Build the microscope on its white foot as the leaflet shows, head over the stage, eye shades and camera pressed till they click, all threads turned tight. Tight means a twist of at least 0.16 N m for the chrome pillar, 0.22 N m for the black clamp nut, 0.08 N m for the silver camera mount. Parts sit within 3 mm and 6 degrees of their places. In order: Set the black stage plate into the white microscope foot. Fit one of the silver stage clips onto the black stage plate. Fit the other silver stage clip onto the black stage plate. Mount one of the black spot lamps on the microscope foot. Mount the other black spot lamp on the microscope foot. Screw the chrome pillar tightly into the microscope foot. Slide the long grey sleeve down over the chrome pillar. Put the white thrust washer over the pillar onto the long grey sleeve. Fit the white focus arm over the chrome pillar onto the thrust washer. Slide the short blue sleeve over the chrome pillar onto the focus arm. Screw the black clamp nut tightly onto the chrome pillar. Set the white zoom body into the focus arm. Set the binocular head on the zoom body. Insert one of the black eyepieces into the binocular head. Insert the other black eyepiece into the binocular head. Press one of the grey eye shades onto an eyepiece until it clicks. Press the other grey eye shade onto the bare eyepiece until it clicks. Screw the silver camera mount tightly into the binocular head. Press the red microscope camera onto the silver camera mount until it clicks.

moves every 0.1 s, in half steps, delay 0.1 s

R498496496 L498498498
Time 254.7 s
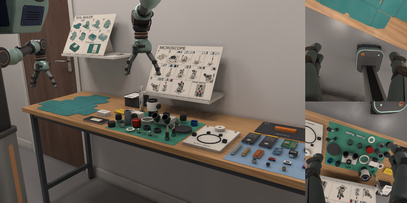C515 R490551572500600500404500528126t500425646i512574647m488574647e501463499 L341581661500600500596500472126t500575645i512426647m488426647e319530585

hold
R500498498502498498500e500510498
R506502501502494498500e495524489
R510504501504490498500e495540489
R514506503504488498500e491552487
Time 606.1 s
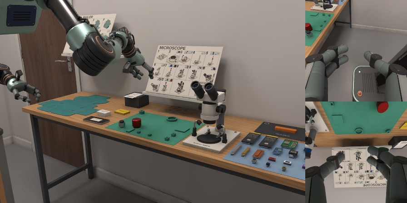C515 R492557573536577553417501555044t500469646i512530646m488530647e460518462 L363578570577547458452500412030t500524645i512477646m488477646e275527532

R455570546477492514500
R451576548474490516500
R451574548474490516500
R453572548475492514500
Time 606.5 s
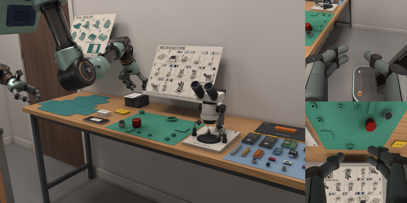C515 R483572582523589540413500549044t500469646i512530646m488530647e440536485 L363578570577547458452500412030t500524645i512477646m488477646e275527532

R451574548473492513500
R453574548473490513500
R453574548475490514500
R455572546475492512500
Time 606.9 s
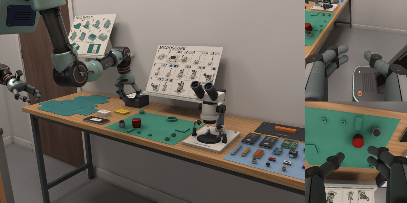C515 R472589593511597523410500543044t500469646i512530646m488530647e428539507 L363578570578547458452500412030t500524645i512477646m488477646e275527532

R456572544475492512500
R458568540477492510500
R463564535479494508500
R474550522485496505500
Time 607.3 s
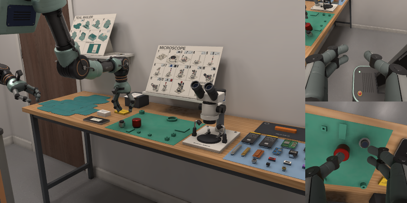C515 R463604602503600506407500537044t500469646i512530646m488530647e426535526 L363578570578547458452500412030t500524645i512477646m488477646e275527532

R485540513492496503500
R494522501
R498506498
hold
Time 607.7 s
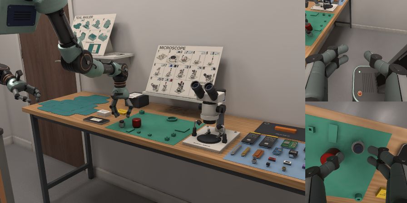C515 R460611605501600500406501535044t500469646i512530646m488530647e428531535 L363578570578547457452500412030t500524645i512477646m488477646e274527532

hold
R498520498
R494542497500500502500
R496550498
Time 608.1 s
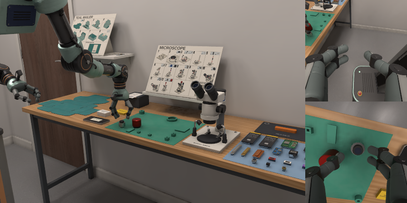C515 R460614604500600500407500536044t500469646i512530646m488530647e428531535 L362578570578547457452500412030t500524645i512477646m488477646e275527532

R498546500
R500526500
R498508498
hold
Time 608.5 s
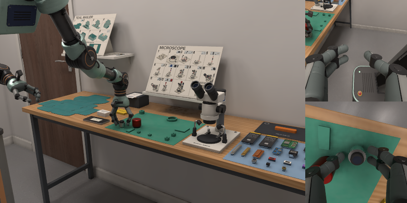C515 R459622605500600500407500536044t500469646i512530646m488530647e431528539 L363578570577547457452500412030t500524645i512477646m488477646e275527532

hold
hold
Rt500504500i500496500m500495500
Rt500505500i500495500m500494500
